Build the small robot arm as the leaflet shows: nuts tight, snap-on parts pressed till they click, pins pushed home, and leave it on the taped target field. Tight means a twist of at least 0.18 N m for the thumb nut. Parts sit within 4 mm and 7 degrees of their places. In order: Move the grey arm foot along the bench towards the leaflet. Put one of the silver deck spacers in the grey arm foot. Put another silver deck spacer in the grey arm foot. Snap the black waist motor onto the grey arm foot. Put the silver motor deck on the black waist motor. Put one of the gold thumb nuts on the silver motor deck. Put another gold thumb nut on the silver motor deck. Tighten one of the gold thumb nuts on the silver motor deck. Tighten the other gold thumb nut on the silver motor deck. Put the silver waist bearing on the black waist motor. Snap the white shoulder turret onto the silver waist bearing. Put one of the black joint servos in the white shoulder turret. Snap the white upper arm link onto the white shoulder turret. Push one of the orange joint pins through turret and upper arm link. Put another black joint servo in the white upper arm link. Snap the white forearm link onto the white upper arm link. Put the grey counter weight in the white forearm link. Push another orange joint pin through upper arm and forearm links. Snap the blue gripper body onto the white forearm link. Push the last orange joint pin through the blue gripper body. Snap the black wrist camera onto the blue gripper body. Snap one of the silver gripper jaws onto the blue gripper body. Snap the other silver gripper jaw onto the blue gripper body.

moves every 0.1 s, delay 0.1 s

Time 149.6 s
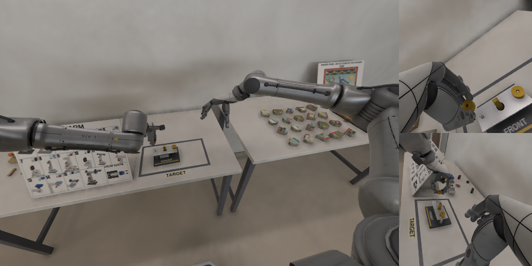C541 R517599384481596481414493550104t509490633i525612635m506613635r489613631e615547325 L441627379500600503523503403017t516467634i526434635m507434635r489453560e379547301

L500507499500500500500t500485496
Lt500485496m500506498
Lt500485496
Lt499485496
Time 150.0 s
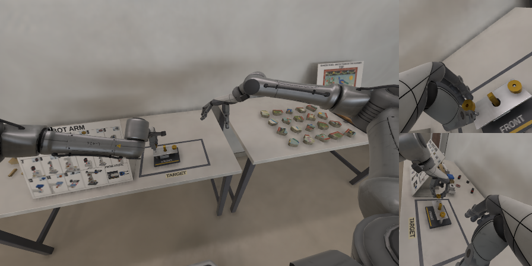C541 R517599384481596481414493550104t509490633i525612635m506613635r489613631e615547325 L441632379500600503523503403017t516468634i526434635m507434635r489453560e379551301

Lt499485496
Lt499485496
R499499499 L498500499t499485496
Lt499485496
Lt499485496
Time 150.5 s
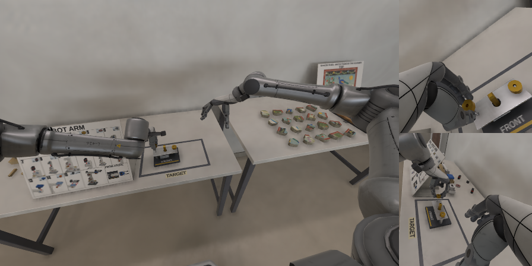C541 R517599384481596481414493550104t509490633i525612635m506613635r489613631e615547325 L441632379500600503523503403017t516468634i526434635m507434636r489453560e379551301

R500499499 Lt499485496
Lt499485496
L499499498t499485496
L499501498501500501500t499485495
L500505497501500502500t499485495
L500507497500500502500t499485496
